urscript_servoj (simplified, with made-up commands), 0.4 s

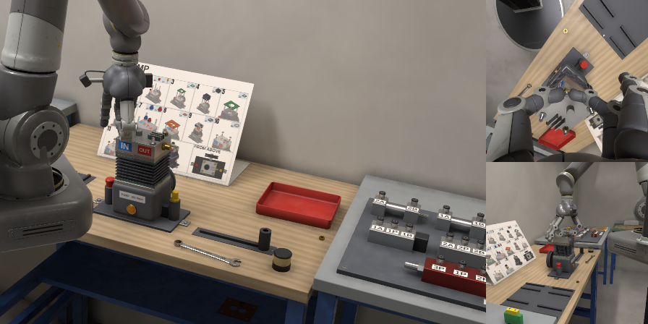R joints -22 6 23 128 -17 54 -48, 339 271 994, -1 0 -100, 18 98 0, 6, tips 0 -16 158, 30 101 174, 0 13 161, -30 100 174. Torso joints 748. Base. Camera -184 -1186 1596, 47 79 -39, 88 -47 9
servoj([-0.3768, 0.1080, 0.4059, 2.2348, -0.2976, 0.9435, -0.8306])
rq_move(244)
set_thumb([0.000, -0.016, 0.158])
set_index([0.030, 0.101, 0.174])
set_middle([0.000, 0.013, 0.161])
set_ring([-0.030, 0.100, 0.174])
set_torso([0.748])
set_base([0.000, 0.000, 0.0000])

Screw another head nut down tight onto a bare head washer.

servoj([-0.3987, 0.1063, 0.3826, 2.2279, -0.2991, 0.9557, -0.5277])
rq_move(255)
set_thumb([0.000, 0.008, 0.141])
set_index([0.030, 0.095, 0.177])
set_middle([0.000, -0.023, 0.132])
set_ring([-0.030, 0.094, 0.176])
